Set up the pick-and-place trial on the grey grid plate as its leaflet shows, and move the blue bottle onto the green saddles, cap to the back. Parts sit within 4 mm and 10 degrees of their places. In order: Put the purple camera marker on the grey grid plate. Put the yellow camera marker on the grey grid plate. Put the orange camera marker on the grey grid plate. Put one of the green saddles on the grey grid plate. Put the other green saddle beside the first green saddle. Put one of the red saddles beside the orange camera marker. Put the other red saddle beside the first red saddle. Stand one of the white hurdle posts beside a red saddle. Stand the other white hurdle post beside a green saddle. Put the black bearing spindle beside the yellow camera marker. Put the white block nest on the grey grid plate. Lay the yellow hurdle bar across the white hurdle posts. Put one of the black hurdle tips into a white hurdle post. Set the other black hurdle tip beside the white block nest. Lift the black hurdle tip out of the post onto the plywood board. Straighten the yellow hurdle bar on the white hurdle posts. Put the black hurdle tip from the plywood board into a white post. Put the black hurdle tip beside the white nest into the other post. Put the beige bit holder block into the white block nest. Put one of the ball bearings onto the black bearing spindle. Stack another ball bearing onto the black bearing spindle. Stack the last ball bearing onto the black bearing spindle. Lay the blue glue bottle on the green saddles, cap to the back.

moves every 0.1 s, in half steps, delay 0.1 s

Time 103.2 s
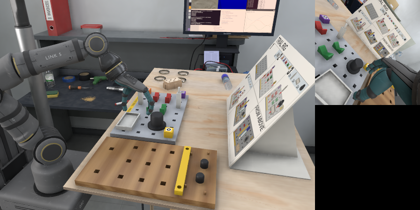C527 R486588417498600498598501479062t513501605i518576605m503576605e388563403

R580512380
R582516381
R578518386501500498500
R566516402e569488521
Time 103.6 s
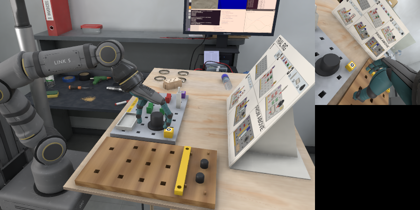C527 R498589399498600499598502478062t513501605i518576605m503576605e397560405

R553512423
R541510439
R536512448500502500500e567490566
R535508450499502497500e594494610
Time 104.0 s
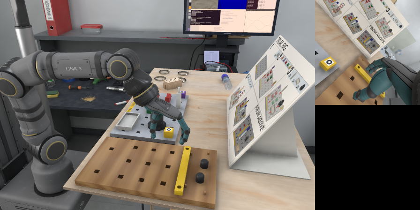C527 R507591385498600500598502478062t513501605i518576605m503576605e407558408

R538506447
R543510440
R542524444500500496500
R532536455
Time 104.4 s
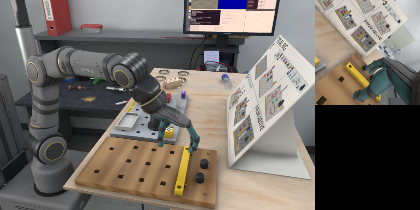C527 R512592377499600499597501477062t513501605i518576605m503576605e423558424

R518532473
R507520488
R502510494
hold
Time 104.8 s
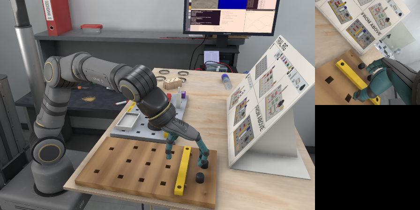C527 R516597372500600500597500477062t513501605i518576605m503576605e431560425

hold
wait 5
R498498499
hold
hold
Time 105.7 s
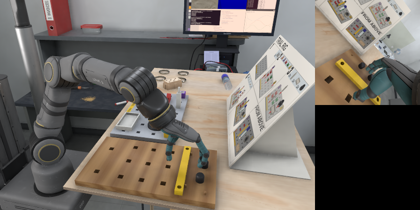C527 R516598372500600500597500477062t513501605i518576605m503576605e431560425

R501500498
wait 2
R500504500t500503500i500496500m500497500
R500506500t500509500i500491500m500491500
R500510500t500512500i500488500m500488500
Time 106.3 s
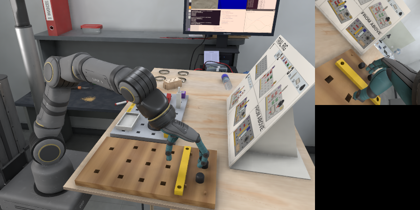C527 R516598372500600500597500477061t513502605i518576605m503576605e431560425

R501510498t500511500i500488500m500488500
R501510498t500511500i500495500m500495500
R501510498t500503500i500495500m500495500
R501512498t499503500
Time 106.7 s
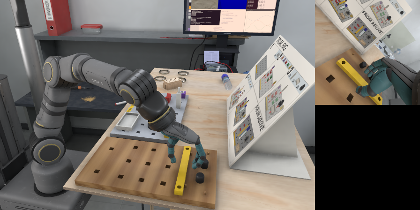C527 R516599372500600500597500477036t513514605i518563605m503563606e430560425

R501512498t499500500i500499500m500499500
R501512498t500507499i500496499m500497499
R501510498t500501500i500499500m500499500
Rt501507499i500495499m500497499
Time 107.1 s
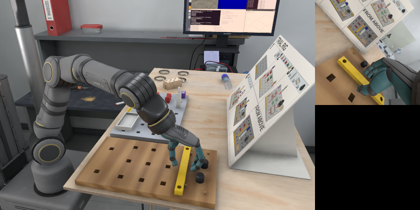C527 R516601372500600500597500477031t513517605i518561605m503561605e430560425

R500504500t500499500i500501500m500501500
Rm500501500
hold
hold
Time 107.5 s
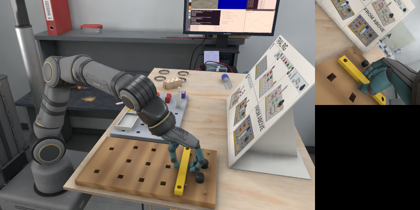C527 R516602372500600500597500477027t513520604i518559605m503560605e430560425

hold
R501500498t500504500i500497500m500495500
hold
R501502498t500504500m500495500
Rt500504500i500497500m500495500
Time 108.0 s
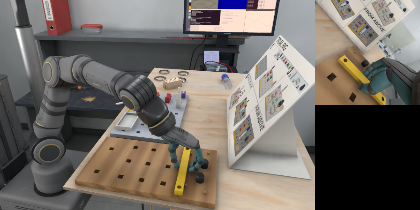C527 R516602372500600500597500477022t513522604i518558605m503556605e430560425

Rt500504500i500497500m500495500
Ri500497500m500495500
Rt500498500i500497500m500495500
R501500498i500497501m500500499
Ri500497501
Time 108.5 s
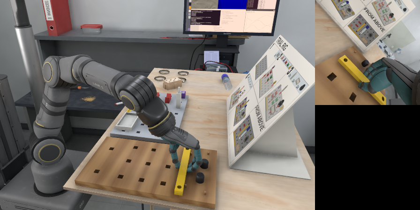C527 R516602372500600500597500477017t513524605i518554605m503552606e430560425

R501496498500498500500i500496500m500501500
R500472500500490500500i500494500
R498444504500480500500i500493500m500501501
R497420518500468500500t500502500i500498500m500499500
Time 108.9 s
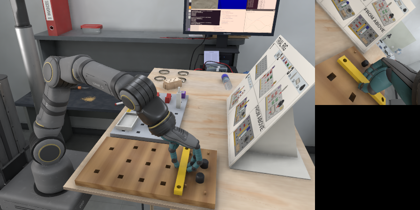C527 R516601372500600500598500479017t513521604i518550606m503552605e430560425

R492410538500458500500t501510498i500496498m500497499
R489418565500452500500t502518496i499492496m500495498
R484434587502448501500t502521493i499488494m500494497
R482452603502446501500t502519494
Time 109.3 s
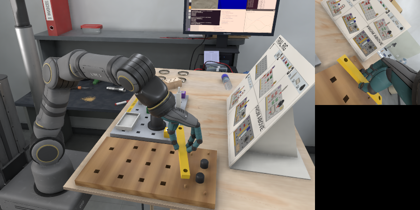C527 R516589377500600500600500498014t513523604i518549606m503551605e430560423

R478464610502446501500t502519493i499486494m501493497
R479476615502446501500t502519494
R478482617500446500500
R480486618500446500500
